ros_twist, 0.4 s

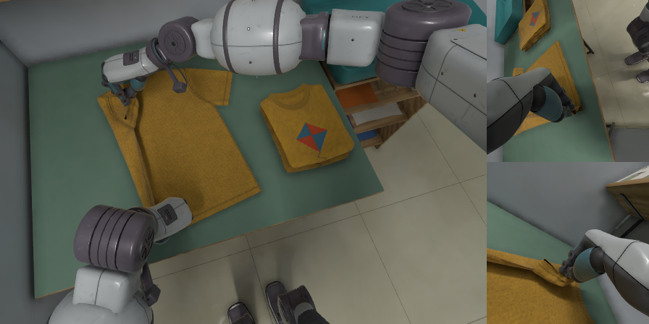R 744 131 81, 15 30 -94, 32 89 34, 0, tips 18 54 153, 34 54 152, 6 66 155. L 381 163 66, 17 44 -88, -29 88 37, 0, tips 17 -51 153, 30 -61 154, 6 -60 154. Base. Camera 212 43 721, 34 -17 -93, -42 -91 2

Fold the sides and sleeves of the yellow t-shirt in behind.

right_twist: {linear: {x: 0.001, y: -0.067, z: -0.023}, angular: {x: 0.12, y: 0.02, z: 0.06}}
right_gripper: {position: 0.000}
right_thumb: {thumb_x: 0.000, thumb_y: 0.000, thumb_z: 0.000}
right_index: {index_x: 0.000, index_y: 0.000, index_z: 0.000}
right_middle: {middle_x: 0.000, middle_y: 0.000, middle_z: 0.000}
left_twist: {linear: {x: 0.001, y: -0.042, z: -0.012}, angular: {x: 0.20, y: -0.03, z: -0.09}}
left_gripper: {position: 0.000}
left_thumb: {thumb_x: 0.000, thumb_y: 0.000, thumb_z: 0.000}
left_index: {index_x: 0.000, index_y: 0.000, index_z: 0.000}
left_middle: {middle_x: 0.000, middle_y: 0.000, middle_z: 0.000}
cmd_vel: {linear: {x: 0.000, y: 0.000}, angular: {z: 0.000}}
